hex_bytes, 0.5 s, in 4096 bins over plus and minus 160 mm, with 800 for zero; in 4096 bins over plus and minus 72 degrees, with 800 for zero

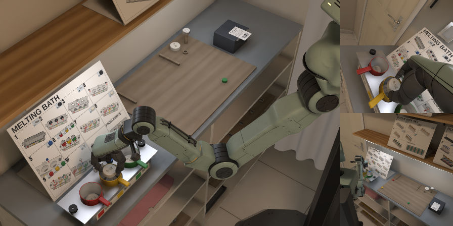R -202 1318 1001, 0 100 0, -99 0 12, 24, tips 20 25 149, 20 83 150, 8 53 80, -13 50 71. Base. Camera 1422, 0 72 69, 100 0 0

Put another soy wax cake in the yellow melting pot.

800800800800800800C877FE78F80F7F2876814800800800800800800800800800
